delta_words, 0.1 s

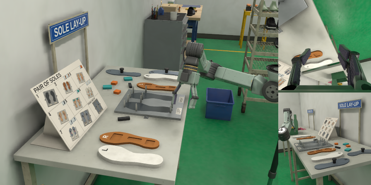R 205 566 1171, -20 92 -34, 79 -6 -61, 80. Base. Camera 712, 1 40 92, 100 -1 0

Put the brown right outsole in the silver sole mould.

R left 31 down 7 near 14 tipaway 9 ccw 16 tipleft 9 B500500500
